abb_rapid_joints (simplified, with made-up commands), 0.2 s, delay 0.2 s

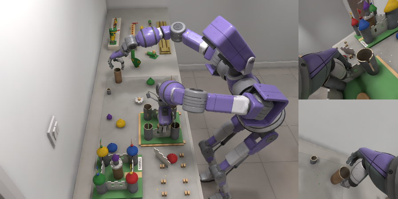R joints 137 61 -120 66 -100 51 -138, 626 -510 967, 0 0 -100, 87 -50 0, 56, tips 15 11 124, 23 82 126, 6 82 125, -10 41 66. L joints 137 0 -121 93 98 -98 167, 469 31 916, 4 6 -100, -15 -99 -6, 0, tips 15 -38 125, 25 -53 126, 6 -53 126, -10 -43 56. Torso joints 397. Base. Camera 715 859 1976, -15 -70 -69, -97 23 -2
T_ROB_R: MoveAbsJ [137.2,60.9,-119.9,66.2,-100.2,51.2,-137.9], v10, fine, tool0;
T_ROB_R: g_MoveTo 56.3;
T_ROB_R: Set_thumb [15.2,10.9,124.3];
T_ROB_R: Set_index [23.5,82.2,125.5];
T_ROB_R: Set_middle [5.9,82.1,125.1];
T_ROB_R: Set_ring [-10.0,40.7,65.5];
T_ROB_L: MoveAbsJ [137.2,0.0,-121.0,93.4,97.8,-98.5,167.1], v10, fine, tool0;
T_ROB_L: g_MoveTo 0.5;
T_ROB_L: Set_thumb [15.3,-37.6,124.9];
T_ROB_L: Set_index [24.6,-52.8,125.9];
T_ROB_L: Set_middle [6.4,-53.4,125.7];
T_ROB_L: Set_ring [-9.9,-43.4,56.1];
Set_torso [396.5];
Set_base [0.0,0.0,0.0];

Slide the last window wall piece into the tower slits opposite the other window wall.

T_ROB_R: g_MoveTo 56.4;
T_ROB_R: Set_thumb [15.2,11.0,124.3];
T_ROB_R: Set_index [23.5,82.4,125.5];
T_ROB_R: Set_middle [5.8,81.3,125.1];
T_ROB_R: Set_ring [-10.0,40.6,65.6];
T_ROB_L: MoveAbsJ [137.8,0.2,-120.5,93.6,98.3,-99.0,166.9], v30, fine, tool0;
T_ROB_L: g_MoveTo 13.1;
T_ROB_L: Set_thumb [15.3,-30.8,124.8];
T_ROB_L: Set_index [24.6,-62.2,125.8];
T_ROB_L: Set_middle [6.4,-60.9,125.5];
T_ROB_L: Set_ring [-9.9,-41.4,60.1];
Set_base [0.1,0.0,0.0];
